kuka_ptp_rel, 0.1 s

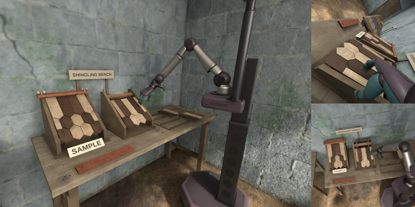R joints -7 46 10 95 -111 -21 41, 599 220 963, 36 -6 -93, 14 99 -1, 62, tips 15 9 124, 24 86 126, 6 86 125, -10 41 64, -22 40 57. Torso joints 770. Base. Camera -170 1168 1264, 55 -80 -25, -82 -57 4

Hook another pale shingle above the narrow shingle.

PTP_REL {A1 2.74, A2 -0.72, A3 -0.24, A4 1.21, A5 -1.21, A6 -2.32, A7 -0.45}
GRIP(62.8)
SET_little({little_x 0.7, little_y 0.0, little_z 1.5})
